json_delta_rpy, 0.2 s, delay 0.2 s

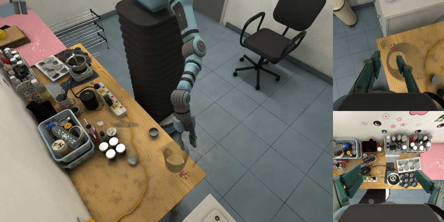R 611 -212 533, 33 0 -94, 0 -100 0, 120. L 349 668 184, 15 44 -88, 96 -27 3, 40. Camera 668 895 976, -38 -44 -82, -76 65 0

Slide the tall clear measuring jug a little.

{"left": {"position": {"x": -0.1, "y": 0.5, "z": -18.2}, "grip": 0.30}}
